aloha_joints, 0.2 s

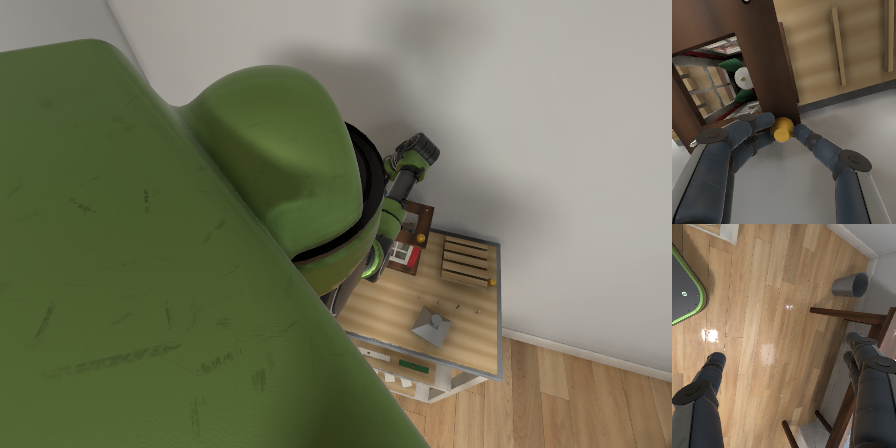R joints 21 -21 111 0 -105 0, 340 -316 110, 40 -15 -90, 85 -31 43, 126, tips 0 -75 146, 12 74 147, -12 74 147. L joints 39 27 71 -36 -90 -103, 482 621 212, 3 -4 -100, -47 88 -5, 20, tips 0 19 146, 12 -19 146, -12 -18 147. Torso joints 842. Base. Head 68 55. Camera 61 68 998, 22 54 -82, 93 -38 0
[0.682, 0.475, 1.240, -0.632, -1.566, -1.801, 0.16, 0.000, 0.019, 0.146, 0.012, -0.019, 0.146, -0.012, -0.018, 0.147, 0.359, -0.364, 1.935, 0.000, -1.828, -0.008, 1.00, 0.000, -0.075, 0.146, 0.012, 0.074, 0.147, -0.012, 0.074, 0.147, 0.842, 0.000, 0.000, 0.000, 1.181, 0.952]

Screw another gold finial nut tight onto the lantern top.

[0.680, 0.595, 1.037, -0.631, -1.867, -1.275, 0.13, 0.000, 0.016, 0.143, 0.012, -0.015, 0.146, -0.012, -0.016, 0.145, 0.359, -0.364, 1.936, 0.000, -1.828, -0.008, 1.00, 0.000, -0.075, 0.146, 0.012, 0.074, 0.147, -0.012, 0.074, 0.147, 0.842, 0.000, 0.000, 0.000, 1.181, 0.952]
